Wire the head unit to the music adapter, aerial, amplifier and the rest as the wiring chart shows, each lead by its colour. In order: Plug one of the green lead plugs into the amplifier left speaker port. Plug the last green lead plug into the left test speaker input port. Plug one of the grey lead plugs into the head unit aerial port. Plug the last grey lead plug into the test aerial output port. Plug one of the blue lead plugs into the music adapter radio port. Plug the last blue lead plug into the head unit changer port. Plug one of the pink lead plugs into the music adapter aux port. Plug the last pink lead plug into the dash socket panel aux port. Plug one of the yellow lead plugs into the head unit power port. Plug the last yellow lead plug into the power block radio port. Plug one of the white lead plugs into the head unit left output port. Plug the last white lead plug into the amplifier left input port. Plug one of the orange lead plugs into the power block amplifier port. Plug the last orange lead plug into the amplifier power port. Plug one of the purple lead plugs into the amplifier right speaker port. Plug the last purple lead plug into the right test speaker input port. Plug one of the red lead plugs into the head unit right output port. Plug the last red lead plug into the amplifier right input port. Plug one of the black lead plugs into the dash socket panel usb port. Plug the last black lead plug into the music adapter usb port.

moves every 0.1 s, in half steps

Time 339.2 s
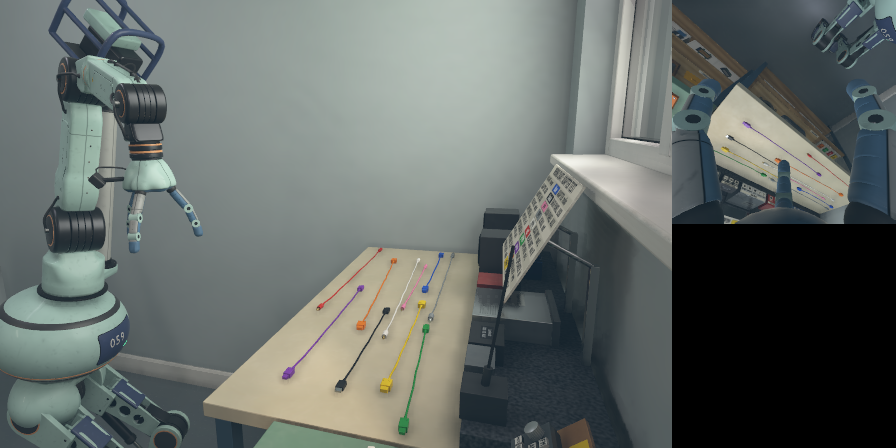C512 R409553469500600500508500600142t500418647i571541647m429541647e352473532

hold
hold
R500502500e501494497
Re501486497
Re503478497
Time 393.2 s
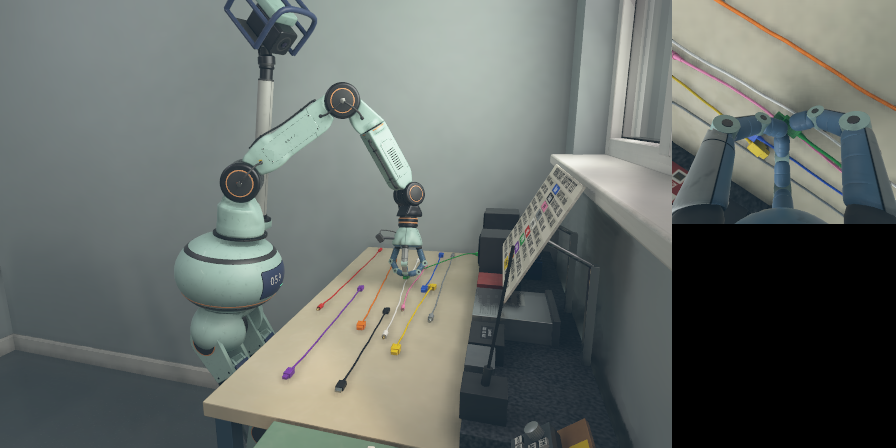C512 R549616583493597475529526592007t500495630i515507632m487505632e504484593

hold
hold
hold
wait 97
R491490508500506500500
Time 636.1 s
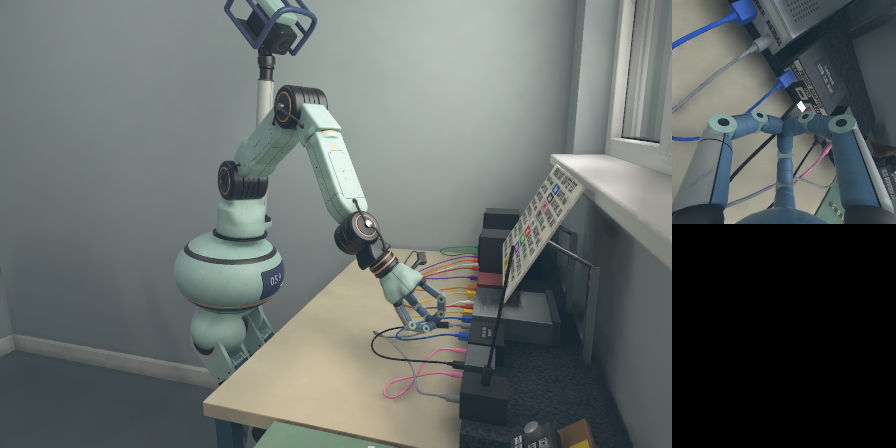C512 R549606471563576482503474404001t500491633i505503631m492506633e480492530

R521536496
R512522497500502500500t500506496i495497497m508494494
Ri496498498m507495495
hold
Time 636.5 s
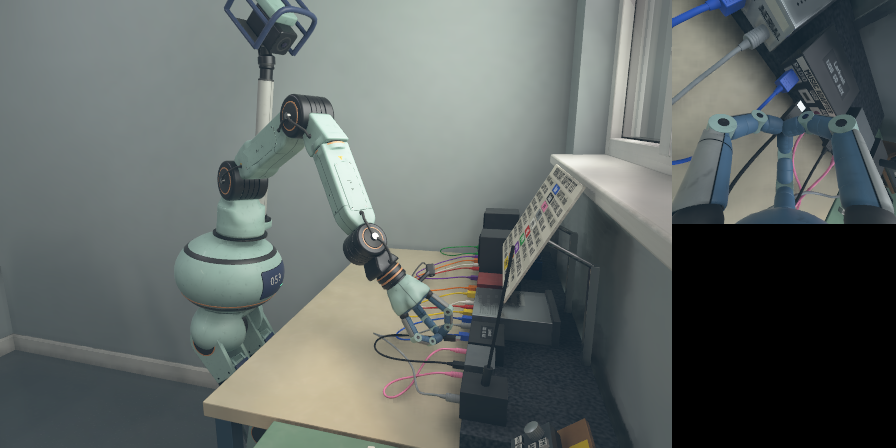C512 R552610470562575479500473404001t500491633i505503631m492506633e482496529

hold
R504500502499500503500
R508500502501500504500
R512498499500502507500
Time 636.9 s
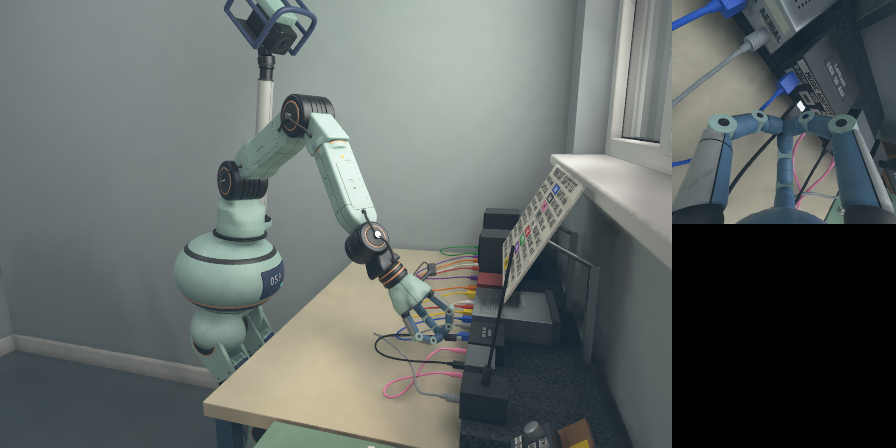C512 R553610470561576479500473404001t500491633i505503631m492506633e483496530

R511498498501502509500
R512498499501502509500
R511500498500502507500
R509500496499502506500
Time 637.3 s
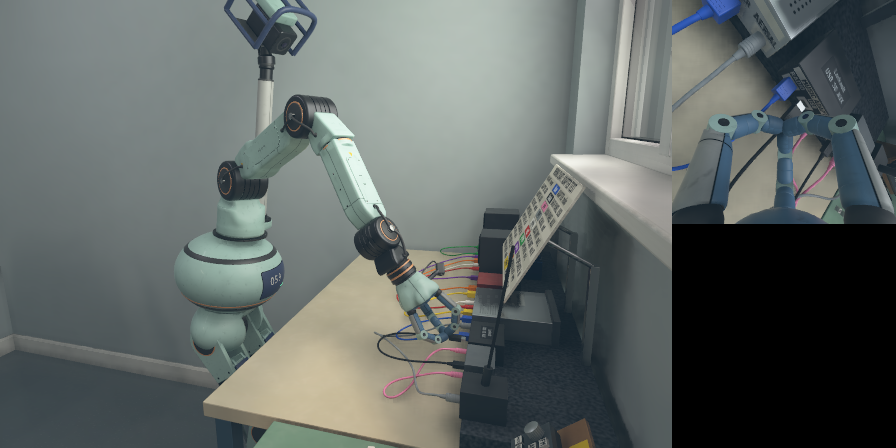C512 R555610470556580479501474404001t500491633i505503631m492506633e485497531

R506504494
R504508492
R503508493
R502508496
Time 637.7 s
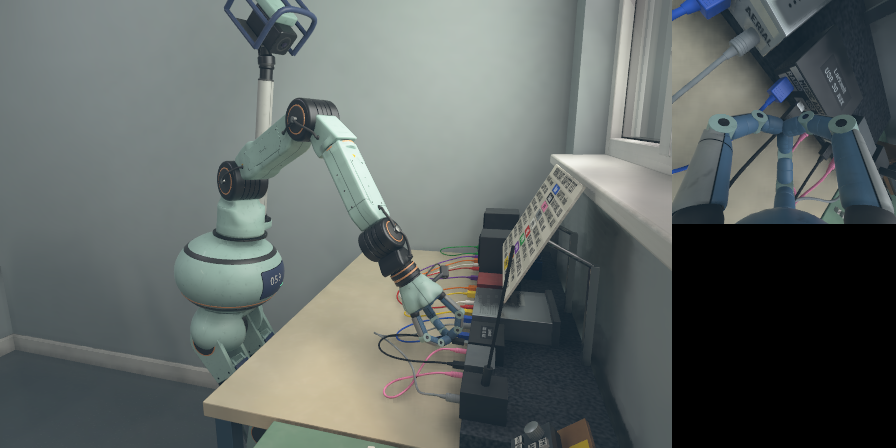C512 R556611469555581478500474404001t500491633i505503631m492506633e486498531

R502506496
R501504494
R501504494i495497497m508494494
R507504496t500507496i494497496m508494493
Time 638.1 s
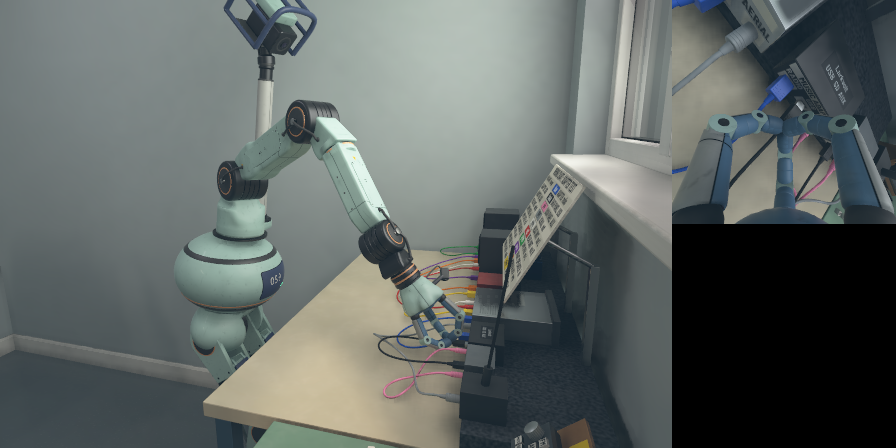C512 R556612468555581478501474404001t500491633i505503631m492506633e486500530

R509502496t500507495i493496495m509493492
R514500496t500508495m510493492
R518500495
R521498496
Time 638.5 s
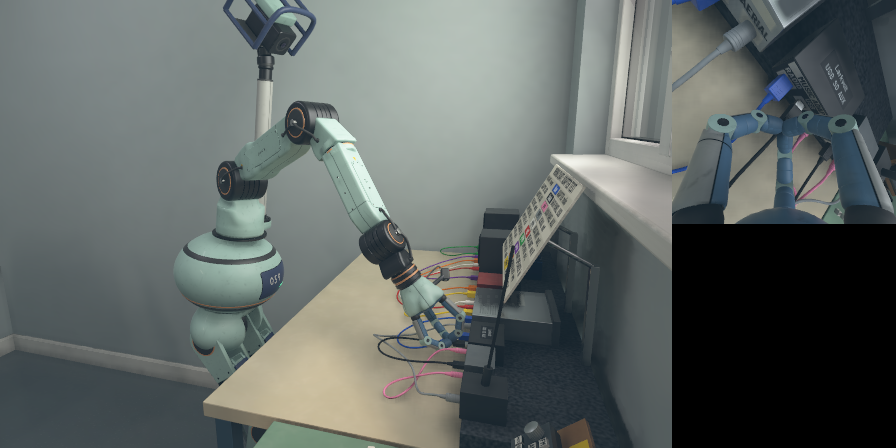C512 R556613467554581478501474404001t500490633i505503630m492506633e486500530

R526500495
R502504499500500500500
R502504499
hold
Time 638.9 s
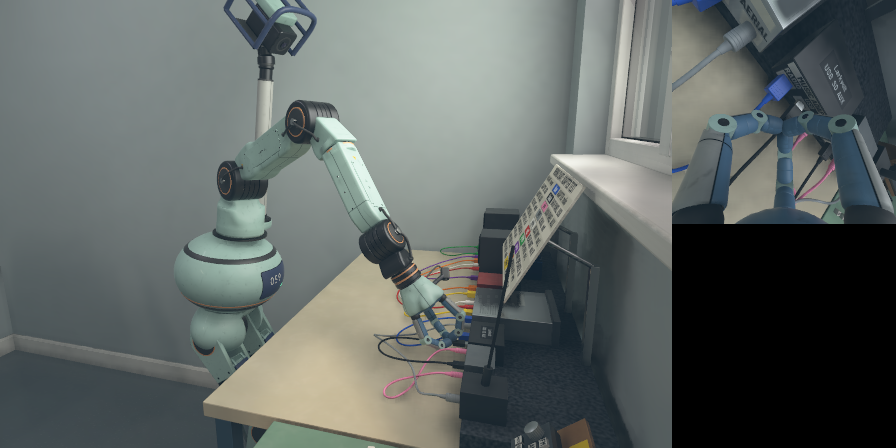C512 R556613467554581479501474403001t500491633i505503631m492506633e486500530

hold
hold
hold
R498502501
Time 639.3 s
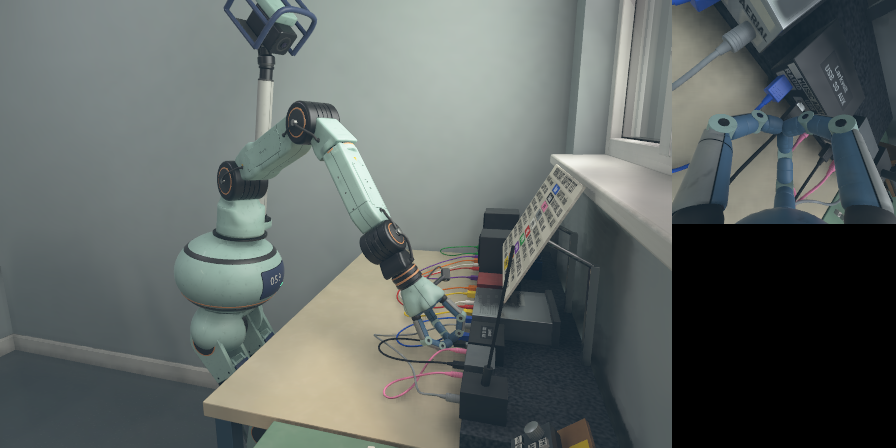C512 R556613467554581478501474403001t500491633i505503631m492506634e486500530

R492500503
R488498508t500507495i494497496m509494493
R486494512t500506496i495497497m507494494
R489490512
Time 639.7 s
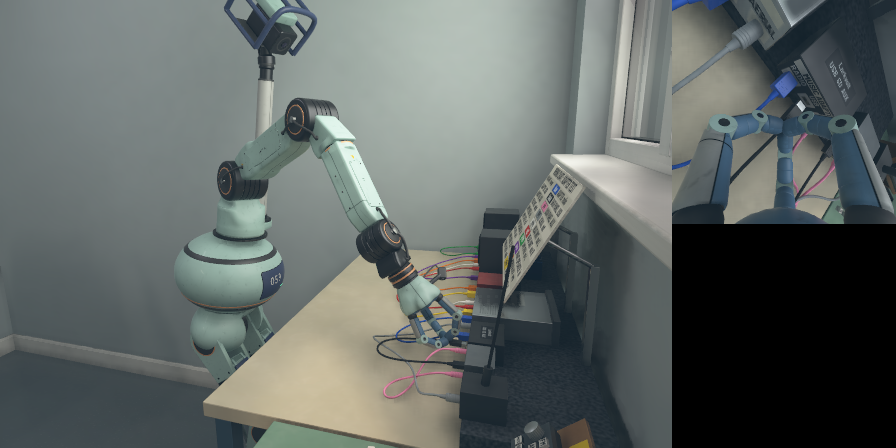C512 R554612469554581478501474404001t500491633i505503631m492506634e485498530

R489492512
R493496507
hold
hold
hold
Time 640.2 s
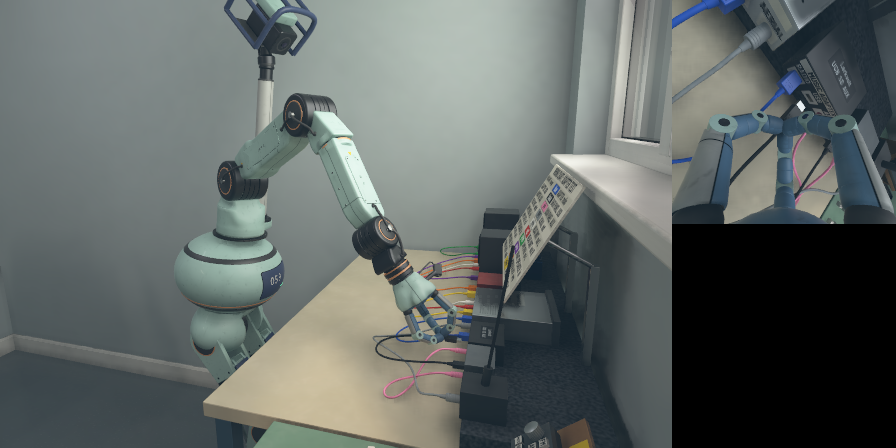C512 R553611470554581478501474404000t500491633i505503631m492506634e484496531

R504498499
R509498496
R512498497502500499500
R511498498
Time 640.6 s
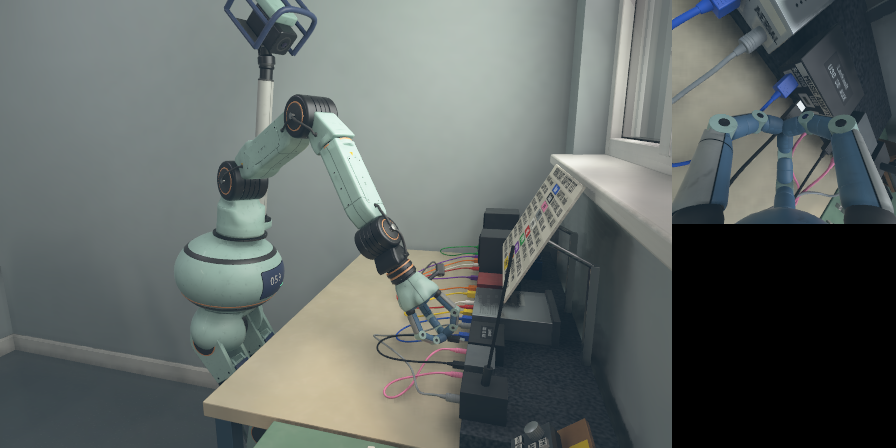C512 R554611470555581479500474403001t500491633i505503631m492506634e485497531

R509498496
R506502494
R503506493
R503508493
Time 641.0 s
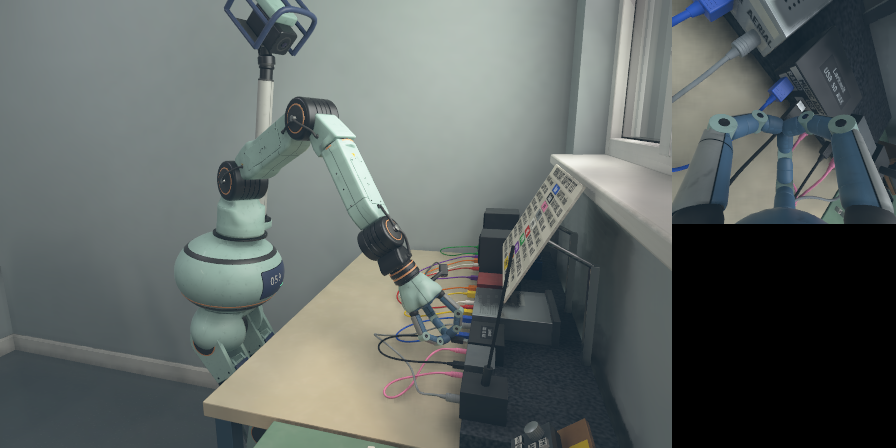C512 R556611469555581479500475403001t500491633i505503631m492506634e485498531

R503508493
R502506496
R502504496
R502504496
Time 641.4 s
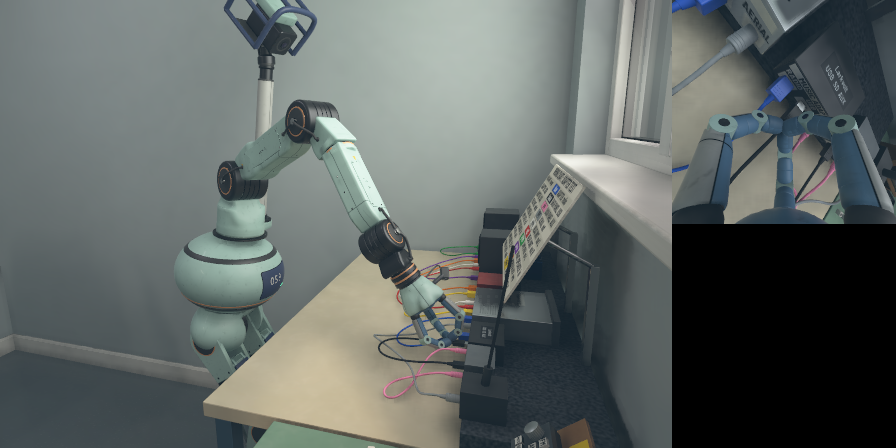C512 R556612468555581479500475403001t500491633i505503631m492506634e486500530

R504506495m508494493
R507504496t500507495i494496496m509493493
R511502495t500508495i493496495m510493492
R514500496
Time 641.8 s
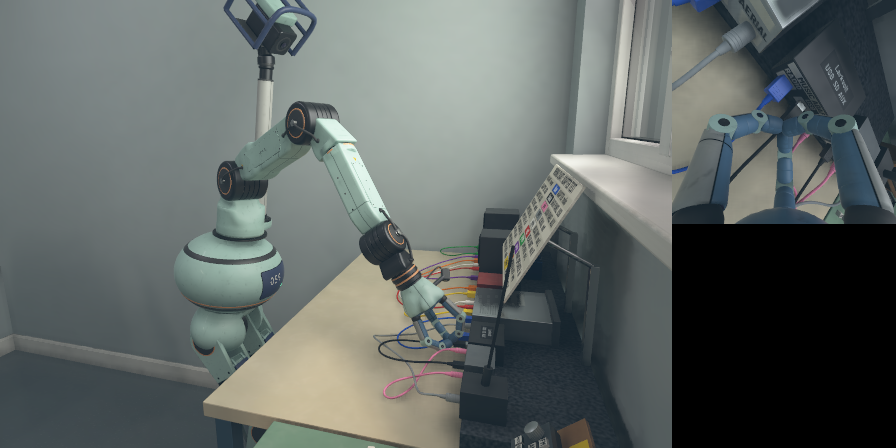C512 R556613467555581479500475403001t500491633i505503631m492506634e486501530

R517498496
R518498495
R522500493
R522504493
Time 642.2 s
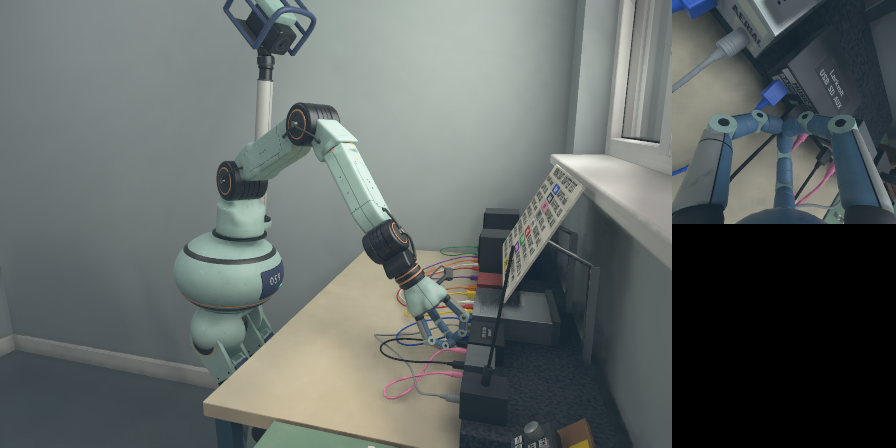C512 R558612467555581479500475403000t500491633i505503631m492505634e486501530

R522502493499502498500
R525504491
R502502499500500500500
hold
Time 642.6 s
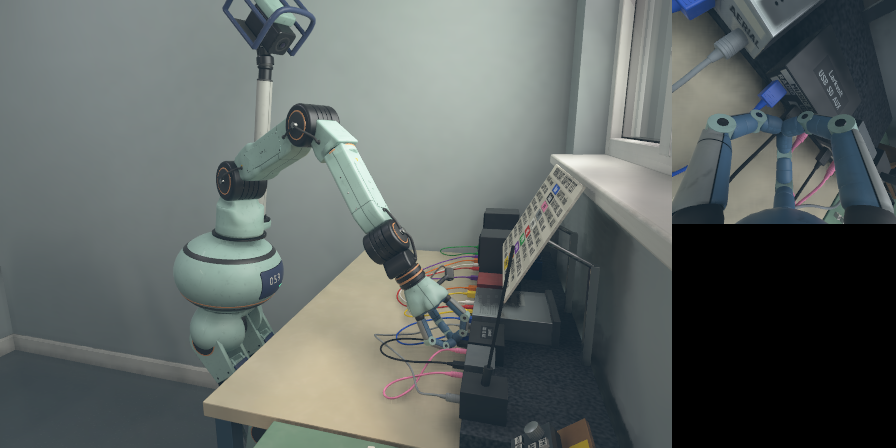C512 R558612467555581479500475403001t500491633i505503631m492505634e486501530

hold
hold
R506502498
hold
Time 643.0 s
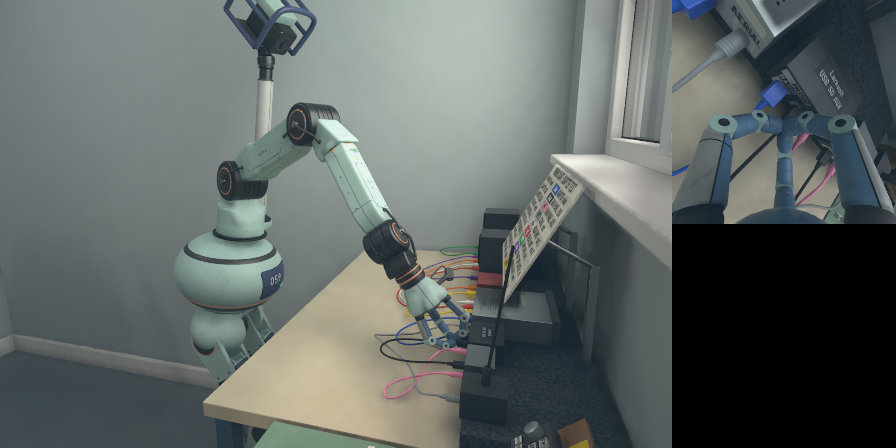C512 R558612467555581479500475403000t500491633i505503631m492506634e486501530

R509502496
R516502494499500498500
R520502494
R519500492
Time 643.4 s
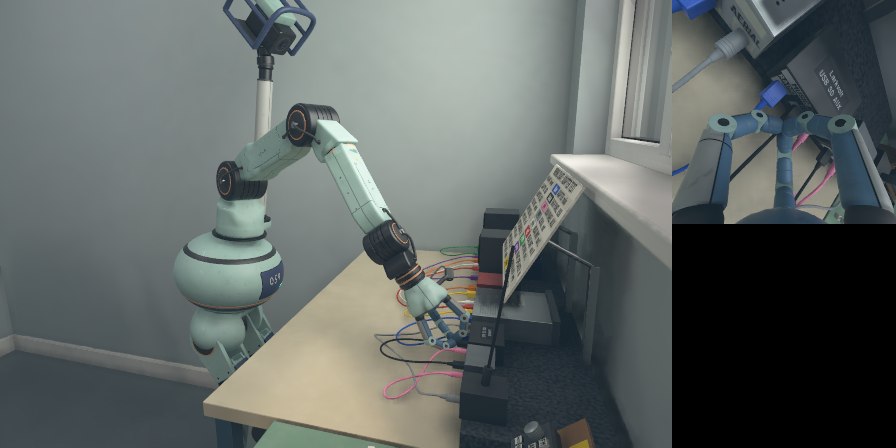C512 R558612467555581479500475403001t500490633i505502630m492505633e486502530

R514502496t500507495i494497496m509494492
R506502498t500502497i500500499m503498496
R500502500t500496499i506504501m497501498
Rt500495500i508505503m495503500
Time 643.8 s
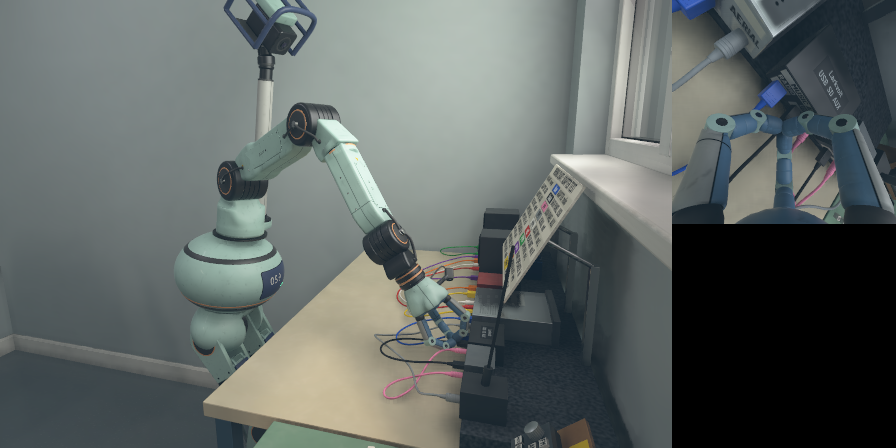C512 R558612467555581479500475403002t500489632i506503630m491505632e486501530

R499500503t500494501i507505503m494503501
R497498502t500495501i506504502
R492494503t500495501i506503502m495502501
R487486506t500495502i505503502m496502501
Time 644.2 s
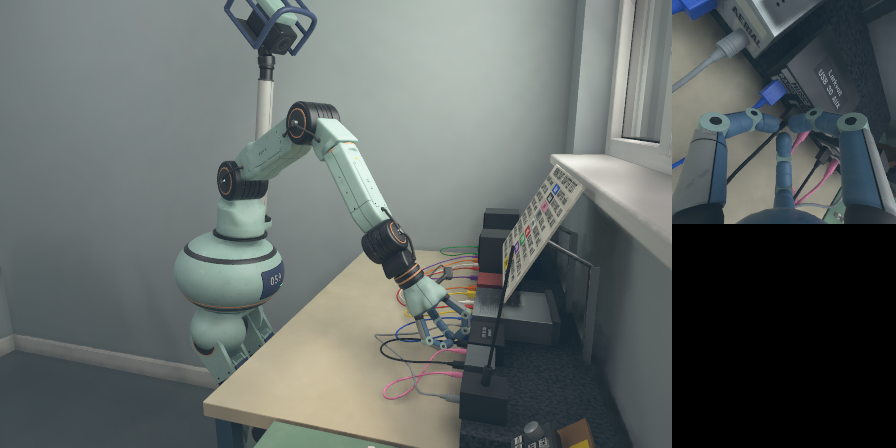C512 R557612467555581479500475403014t500485632i513508632m487507633e486500530

R478472510i501501501
R467458512t500500501i499500500m500501500
R455446515t500489500i509505499m491506499
R446436517t500490500
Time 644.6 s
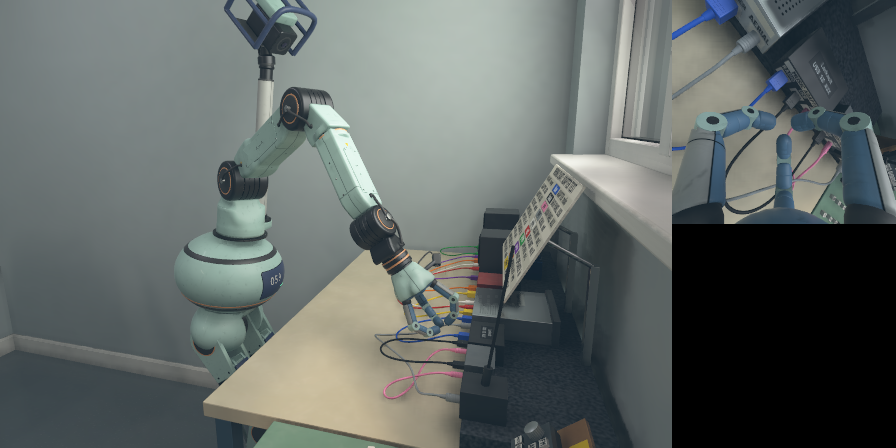C512 R550603470555580478500474403023t500479634i516510633m483510633e481490533

R438430508m493504500
R429430487t500498499
R425436463501500502500
R429444444
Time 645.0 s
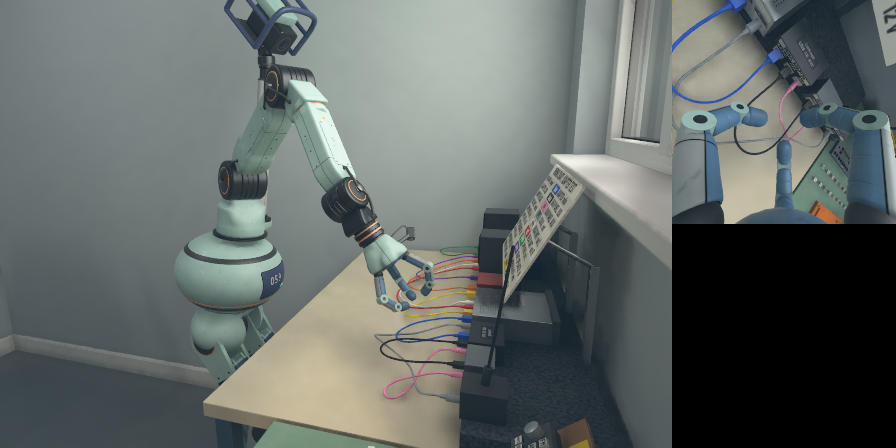C512 R536588467555580478500474403039t500472633i524514632m476514633e471478536

R436454437
R443464439
R450468442
R457474449
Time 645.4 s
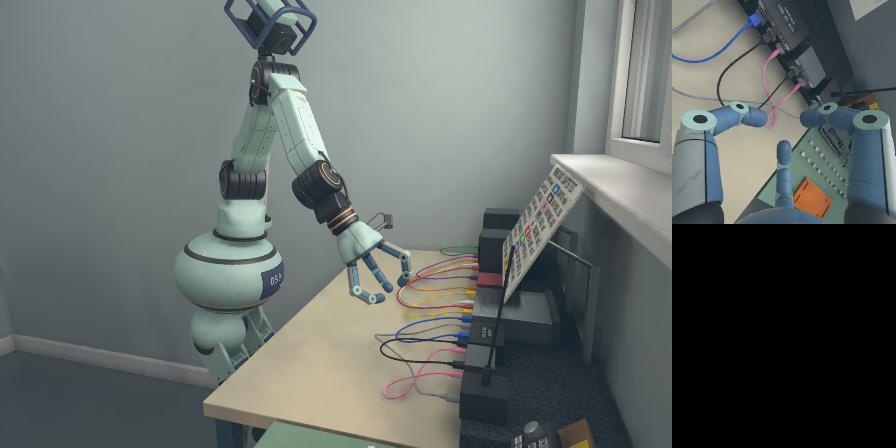C512 R524580455555581479500475403039t500472633i524514632m476514633e463477532

R465478458
R472482466
R480488477
R492494491
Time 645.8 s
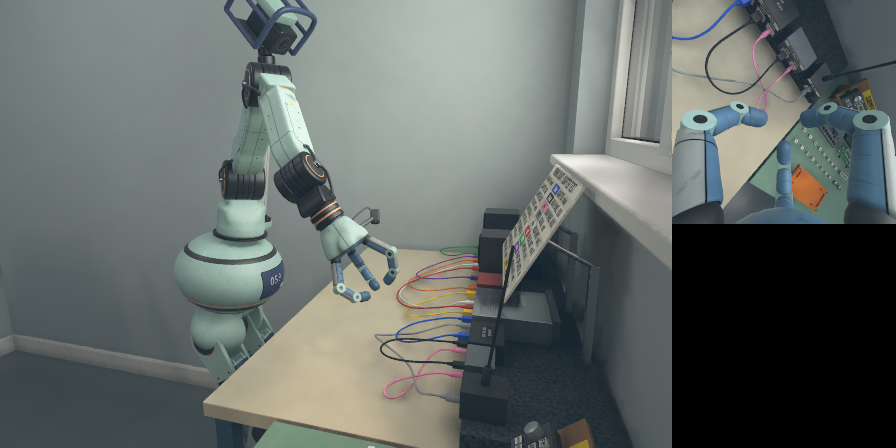C512 R517575446555581479500475403039t500472633i524514632m476514633e460478529

hold
hold
hold
hold
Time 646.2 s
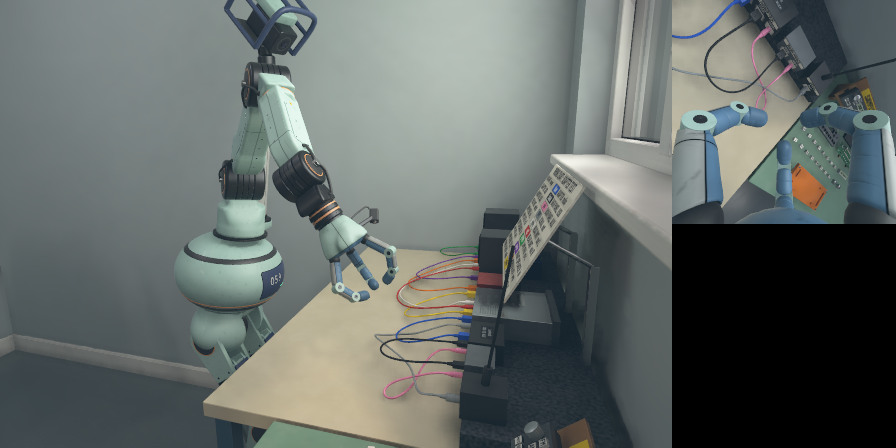C512 R517575446555581479500475403039t500472633i524514632m476514633e460478529

hold
hold
hold
hold
